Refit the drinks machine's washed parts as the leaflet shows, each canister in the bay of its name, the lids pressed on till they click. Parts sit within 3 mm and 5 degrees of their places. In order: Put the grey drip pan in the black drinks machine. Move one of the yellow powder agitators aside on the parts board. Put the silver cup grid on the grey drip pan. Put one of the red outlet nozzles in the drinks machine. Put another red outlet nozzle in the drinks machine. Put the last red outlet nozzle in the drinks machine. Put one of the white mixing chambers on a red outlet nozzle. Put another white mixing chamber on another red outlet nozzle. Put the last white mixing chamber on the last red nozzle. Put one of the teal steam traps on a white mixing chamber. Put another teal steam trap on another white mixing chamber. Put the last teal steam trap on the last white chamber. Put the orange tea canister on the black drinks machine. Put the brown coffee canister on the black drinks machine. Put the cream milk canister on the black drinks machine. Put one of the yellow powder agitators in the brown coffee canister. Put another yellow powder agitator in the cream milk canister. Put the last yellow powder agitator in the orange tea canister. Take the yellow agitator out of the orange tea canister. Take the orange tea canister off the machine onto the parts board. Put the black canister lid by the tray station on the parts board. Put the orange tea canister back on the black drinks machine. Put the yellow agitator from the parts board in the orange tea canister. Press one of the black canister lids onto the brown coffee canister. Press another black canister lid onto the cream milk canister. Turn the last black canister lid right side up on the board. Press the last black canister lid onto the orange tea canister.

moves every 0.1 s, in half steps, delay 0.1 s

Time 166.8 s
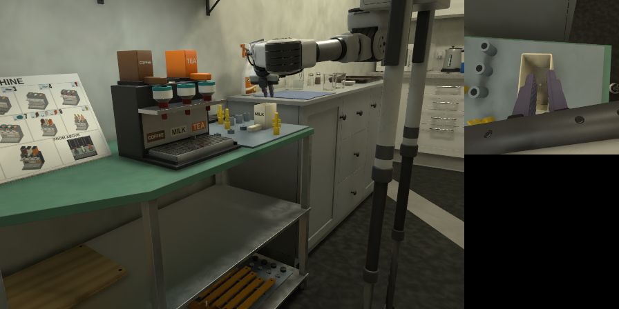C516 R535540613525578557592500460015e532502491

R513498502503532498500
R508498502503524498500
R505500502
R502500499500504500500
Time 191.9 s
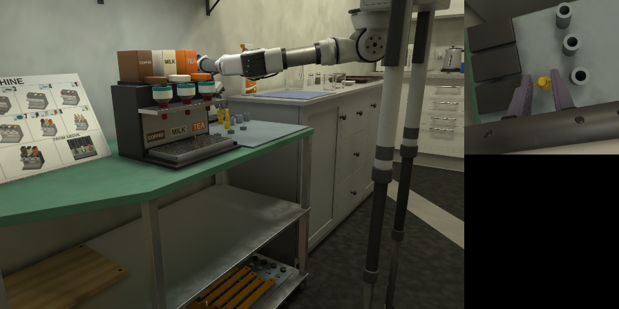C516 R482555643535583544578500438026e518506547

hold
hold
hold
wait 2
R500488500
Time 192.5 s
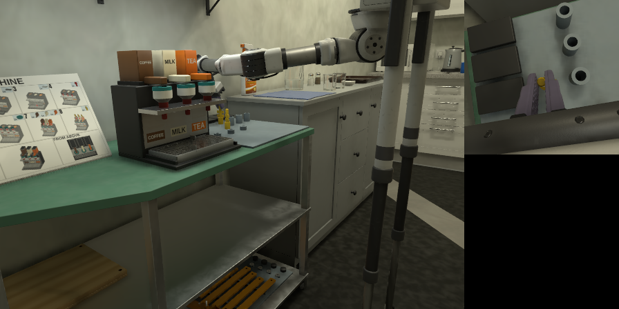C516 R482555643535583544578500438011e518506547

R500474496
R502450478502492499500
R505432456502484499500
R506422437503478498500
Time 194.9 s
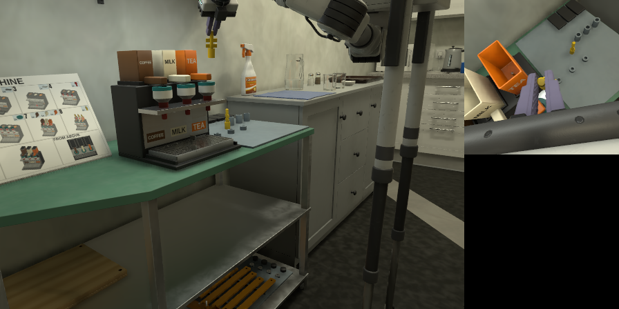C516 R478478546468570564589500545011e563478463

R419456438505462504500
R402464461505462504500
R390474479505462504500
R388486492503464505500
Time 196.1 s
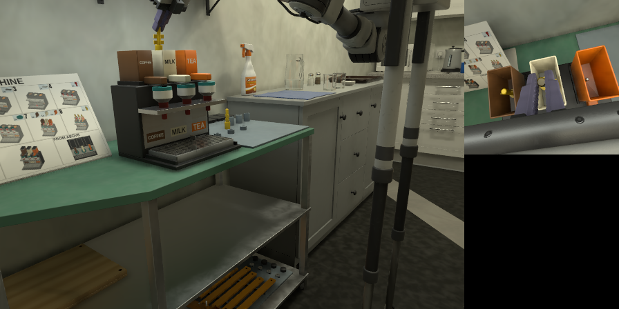C516 R439479537450577539561500579011e546465481

R491528508488500486500
hold
R498504501498500497500
hold
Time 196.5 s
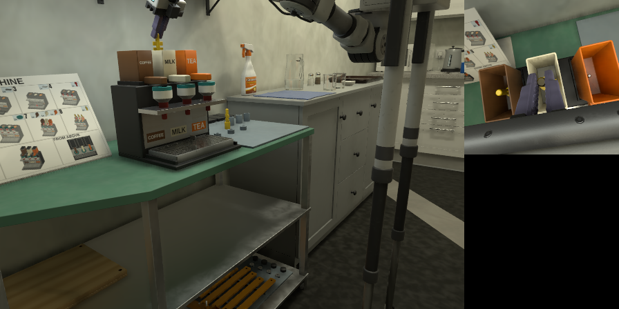C516 R438482538455582535561500579011e543464485

hold
R501514502
R501526502
R501536502499500503500
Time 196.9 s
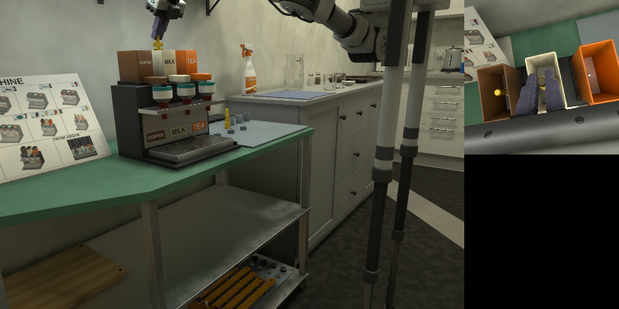C516 R438485538456583535561500579011e543465484

R499538503
R501540502e505512488
R501540502e504510491
R501540502
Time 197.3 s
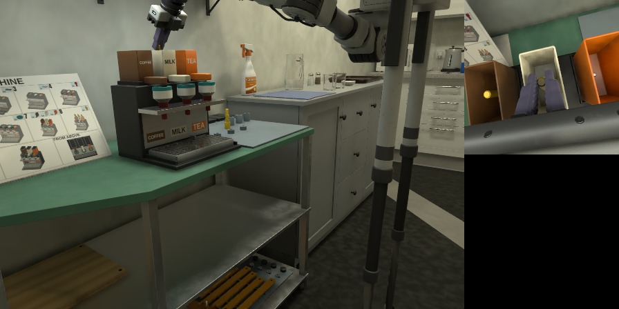C516 R438493539454582534561501579011e544467482

R500534500
R500520500
hold
hold
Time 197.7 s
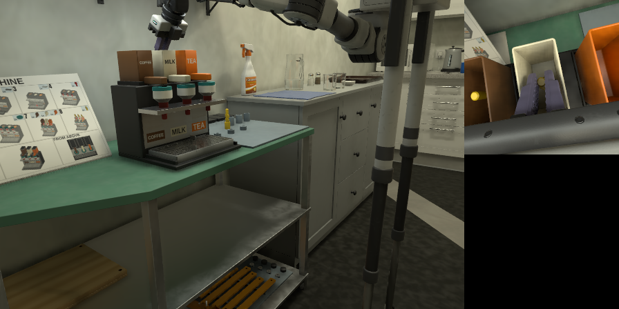C516 R438498539454582534561501579011e544470481

hold
R500502500500500500510
R500502500500500500505
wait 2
R500500500
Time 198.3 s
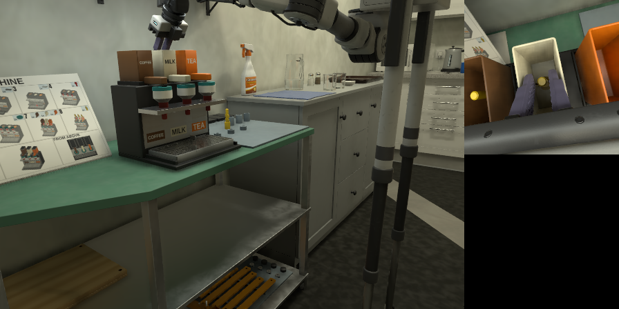C516 R438498539454582534561501579020e544470481

hold
R500500500500500500493
hold
hold
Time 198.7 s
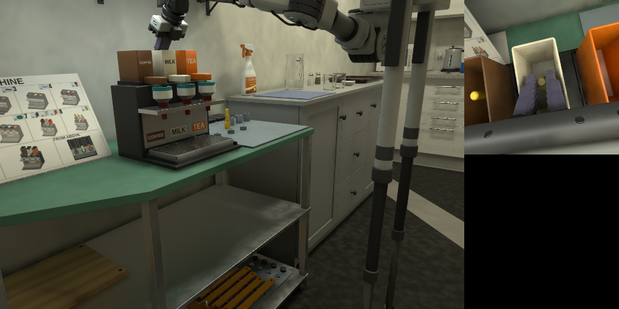C516 R438498539454582534561501579013e544470481

hold
R500470500
R505444502500498500500
R534440508500490500503
R566458516501480502513
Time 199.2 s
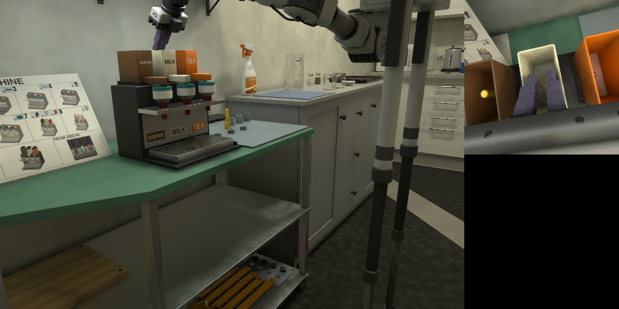C516 R439491539454582534560501580013e544467482

R590478521501472502500e558480456
R601494526502468503500e550506454
R603508532502466503500e546502463
R599516538503466501500e531498478
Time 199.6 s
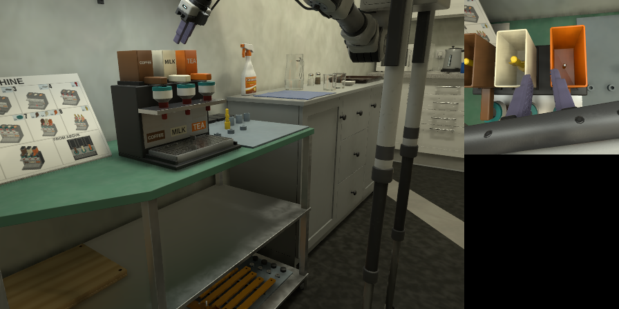C516 R458487544446580524543501590026e554462474

R589524553502464499500e501504497
R576536565501464497500e474502519
R559548577498464497500e447502541
R546556582498464497500e431504557
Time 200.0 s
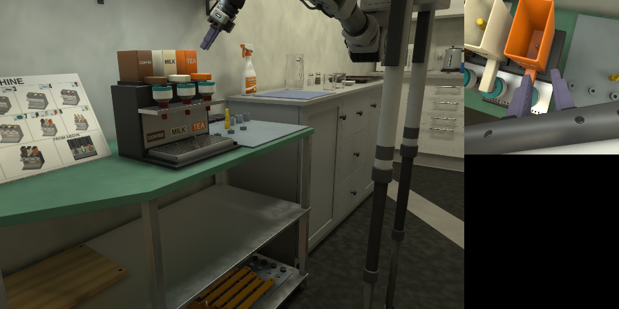C516 R477494558441581508515501599026e553462475

R533562584501466497500e423506571
R525564585501468497500e417518581
R520568585499472498500e418524587
R517572584500474500500
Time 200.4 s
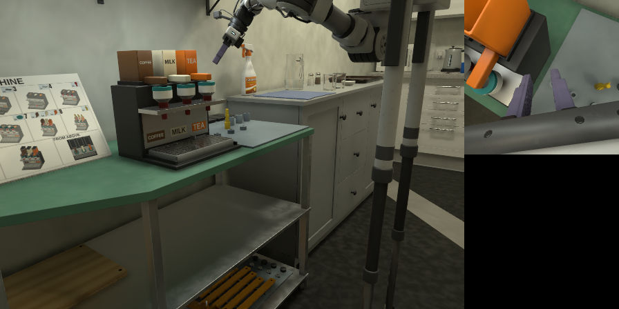C516 R482506573442581496494500600026e541464486

R515574581500476500500
R514574579501476497500
R514576579501478497500
R513578580499480498500e459520603
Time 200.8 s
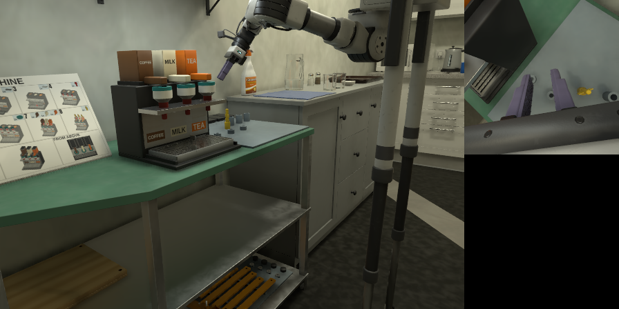C516 R485524593445582485474500597026e525470512

R513578580500480500500e466524606
R513572577502480499500
R512562567502484499500
R508548551500488500500
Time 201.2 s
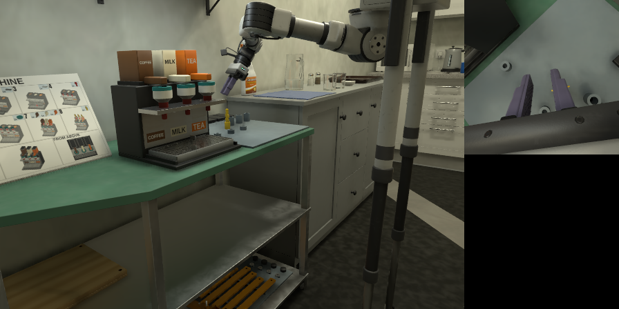C516 R487537607448582478462500593026e520474529

R504526528
R502510508
hold
hold
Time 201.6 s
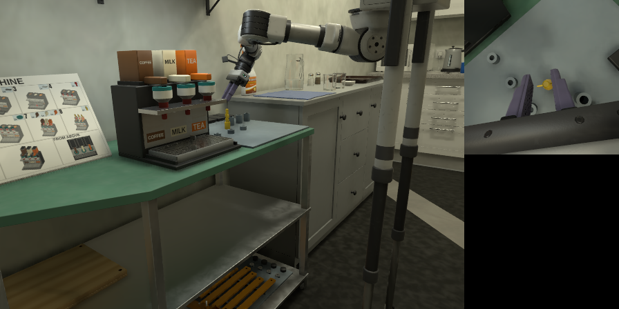C516 R488542612448582476459500591026e518478538

R500514500
R501530502
R501540502
R500542500
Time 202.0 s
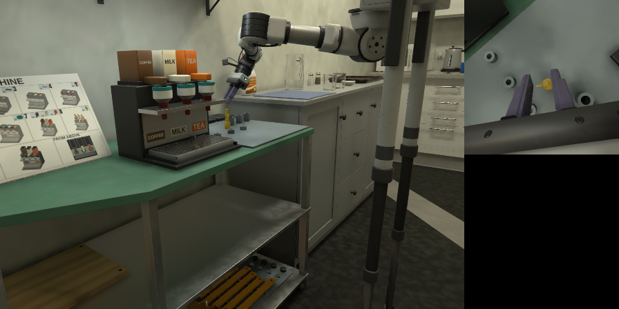C516 R488547612448582476459500591026e518481538

R502540499502498499500
R502534499
R501520502500500500500
hold
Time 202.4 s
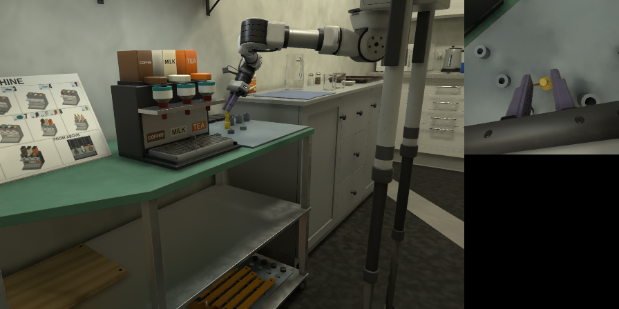C516 R488554612449582476458500591026e517485539

hold
R499500498500500500474
hold
hold
